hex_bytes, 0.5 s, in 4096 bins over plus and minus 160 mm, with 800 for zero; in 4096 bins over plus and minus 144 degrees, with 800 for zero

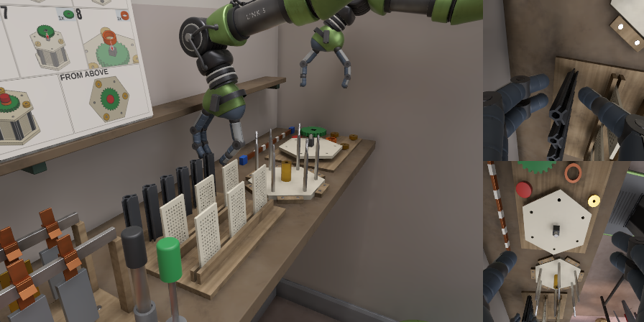R 232 148 981, -7 98 -20, 94 0 -33, 100, tips 0 -59 145, 12 58 147, -12 57 146. L -64 247 674, -23 97 3, 85 22 -47, 31, tips 0 24 146, 12 -23 147, -12 -23 147. Base. Camera 351, -1 36 93, 100 3 0

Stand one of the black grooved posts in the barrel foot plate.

7FB7FF80080080080035780080080080080080080080080077C808821800800800C18800800800800800800800800800800800800
